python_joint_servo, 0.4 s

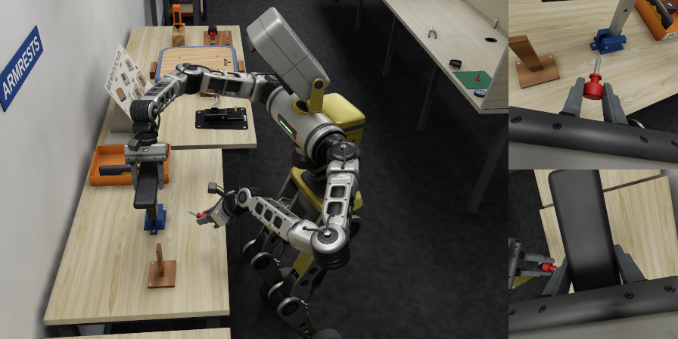R joints 106 13 -93 64 -69 75 -19, 556 20 297, 14 37 -92, 94 -35 0, 58. L joints 80 55 -97 132 -135 42 43, 413 61 153, 48 -57 -67, -77 -64 0, 26. Torso joints 394. Base. Camera 744 1082 1171, -34 -71 -61, -91 42 2
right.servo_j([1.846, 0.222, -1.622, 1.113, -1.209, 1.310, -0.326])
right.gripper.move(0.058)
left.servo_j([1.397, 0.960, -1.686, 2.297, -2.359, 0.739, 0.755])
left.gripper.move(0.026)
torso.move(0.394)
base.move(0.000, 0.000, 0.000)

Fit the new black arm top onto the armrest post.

right.servo_j([1.904, 0.484, -1.582, 1.303, -1.176, 1.406, -0.369])
right.gripper.move(0.047)
left.servo_j([1.396, 0.960, -1.686, 2.298, -2.361, 0.741, 0.757])
left.gripper.move(0.000)
